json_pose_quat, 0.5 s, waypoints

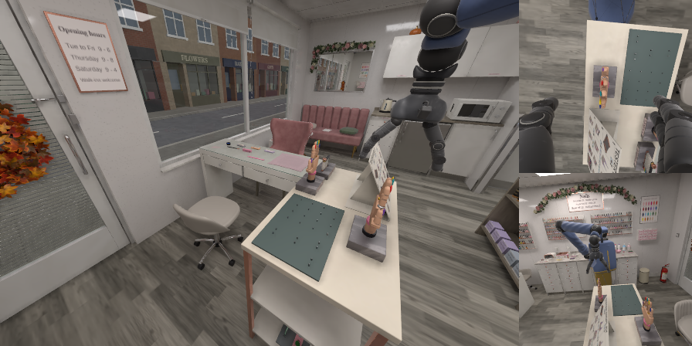R 740 -202 1206, 0 0 -100, 23 97 0, 152, tips 0 -92 177, 15 91 178, -15 91 178. Camera 141 26 1412, 83 30 -47, 34 -94 0
{"arm": {"position": [0.740, -0.202, 1.206], "rotation": [0.002, 0.116, 0.993, 0.002], "gripper": 0.152, "thumb": [0.000, -0.092, 0.177], "index": [0.015, 0.091, 0.178], "middle": [-0.015, 0.091, 0.178]}}

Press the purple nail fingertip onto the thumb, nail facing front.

{"done": true}
